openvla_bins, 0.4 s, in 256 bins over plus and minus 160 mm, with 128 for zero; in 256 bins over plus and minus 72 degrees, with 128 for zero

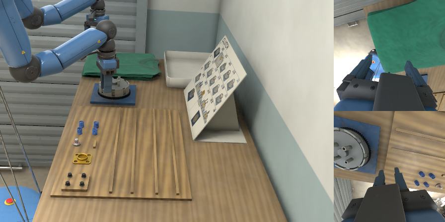R -230 -90 1621, -7 88 47, 41 45 -79, 30. L -321 -327 1990, -7 89 46, 93 22 -28, 94. Base. Camera 777, 7 -89 -46

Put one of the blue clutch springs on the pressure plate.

119 168 69 129 107 117 79 128 128 128 128 128 128 255 128 128 128
